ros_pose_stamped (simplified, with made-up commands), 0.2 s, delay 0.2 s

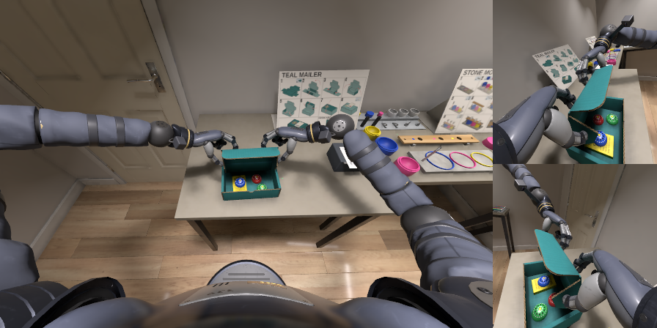R 510 -91 161, -20 49 -85, 61 74 28, 54, tips 14 12 124, 24 81 125, 6 81 125, -10 40 66, -22 39 59. L 499 65 159, -16 -51 -85, -68 68 -27, 55, tips 15 -11 124, 23 -81 125, 7 -81 125, -10 -40 66, -22 -39 59. Base. Head 0 53. Camera 124 0 605, 60 0 -80, 0 -100 0
right_pose: {position: {x: 0.5097, y: -0.0908, z: 0.1608}, orientation: {x: -0.292, y: -0.916, z: -0.208, w: 0.178}}
right_gripper: {position: 0.0542}
right_thumb: {thumb_x: 0.0145, thumb_y: 0.0118, thumb_z: 0.1244}
right_index: {index_x: 0.0240, index_y: 0.0808, index_z: 0.1255}
right_middle: {middle_x: 0.0063, middle_y: 0.0813, middle_z: 0.1253}
right_ring: {ring_x: -0.0097, ring_y: 0.0403, ring_z: 0.0660}
right_little: {little_x: -0.0215, little_y: 0.0390, little_z: 0.0594}
left_pose: {position: {x: 0.4986, y: 0.0650, z: 0.1592}, orientation: {x: 0.338, y: -0.900, z: 0.217, w: 0.171}}
left_gripper: {position: 0.0551}
left_thumb: {thumb_x: 0.0149, thumb_y: -0.0112, thumb_z: 0.1243}
left_index: {index_x: 0.0233, index_y: -0.0814, index_z: 0.1253}
left_middle: {middle_x: 0.0066, middle_y: -0.0812, middle_z: 0.1249}
left_ring: {ring_x: -0.0098, ring_y: -0.0405, ring_z: 0.0658}
left_little: {little_x: -0.0216, little_y: -0.0394, little_z: 0.0593}
base: {forward: 0.0000, left: 0.0000, turn_left: 0.000}
head: {pan: 0.000, tilt: 0.921}

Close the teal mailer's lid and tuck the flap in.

right_pose: {position: {x: 0.4849, y: -0.0929, z: 0.1351}, orientation: {x: -0.269, y: -0.928, z: -0.243, w: 0.089}}
right_gripper: {position: 0.0516}
right_thumb: {thumb_x: 0.0167, thumb_y: 0.0141, thumb_z: 0.1245}
right_index: {index_x: 0.0239, index_y: 0.0810, index_z: 0.1255}
right_middle: {middle_x: 0.0063, middle_y: 0.0809, middle_z: 0.1253}
right_ring: {ring_x: -0.0098, ring_y: 0.0401, ring_z: 0.0652}
right_little: {little_x: -0.0214, little_y: 0.0391, little_z: 0.0595}
left_pose: {position: {x: 0.4727, y: 0.0633, z: 0.1338}, orientation: {x: 0.314, y: -0.913, z: 0.249, w: 0.076}}
left_gripper: {position: 0.0519}
left_thumb: {thumb_x: 0.0170, thumb_y: -0.0143, thumb_z: 0.1244}
left_index: {index_x: 0.0243, index_y: -0.0808, index_z: 0.1253}
left_ring: {ring_x: -0.0099, ring_y: -0.0401, ring_z: 0.0654}
left_little: {little_x: -0.0216, little_y: -0.0395, little_z: 0.0593}
head: {pan: 0.001, tilt: 0.920}
